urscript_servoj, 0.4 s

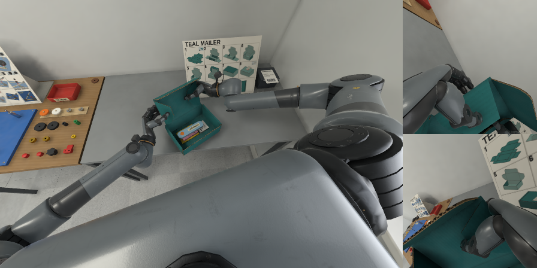R joints 38 71 -73 106 34 8 121, 566 -107 971, -4 95 -30, 97 -3 -25, 26, tips 16 26 123, 26 70 125, 6 67 124, -14 64 121. L joints 16 51 -57 121 128 37 18, 514 21 967, 47 -88 8, -87 -44 21, 52, tips 17 -11 123, 27 -80 125, 6 -80 124, -16 -80 121. Torso joints 723. Base. Head -20 63. Camera 109 -21 1458, 43 -16 -89, -34 -94 0
servoj([0.6642, 1.2355, -1.2815, 1.8575, 0.5923, 0.1413, 2.1079]) # right
rq_move(185) # right
set_thumb([0.016, 0.026, 0.123]) # right
set_index([0.026, 0.070, 0.125]) # right
set_middle([0.006, 0.067, 0.124]) # right
set_ring([-0.014, 0.064, 0.121]) # right
servoj([0.2855, 0.8865, -0.9868, 2.1060, 2.2415, 0.6502, 0.3077]) # left
rq_move(118) # left
set_thumb([0.017, -0.011, 0.123]) # left
set_index([0.027, -0.080, 0.125]) # left
set_middle([0.006, -0.080, 0.124]) # left
set_ring([-0.016, -0.080, 0.121]) # left
set_torso([0.723])
set_base([0.000, 0.000, 0.0000])
set_head([-0.3486, 1.0987])

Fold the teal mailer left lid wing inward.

servoj([0.6608, 1.2343, -1.2772, 1.8583, 0.5918, 0.1383, 2.1057]) # right
rq_move(188) # right
set_thumb([0.016, 0.027, 0.123]) # right
set_index([0.026, 0.069, 0.125]) # right
servoj([0.3032, 0.8530, -0.9965, 2.0884, 2.2584, 0.6617, 0.2807]) # left
rq_move(139) # left
set_thumb([0.017, -0.012, 0.123]) # left
set_index([0.026, -0.072, 0.125]) # left
set_middle([0.006, -0.073, 0.124]) # left
set_ring([-0.015, -0.072, 0.121]) # left
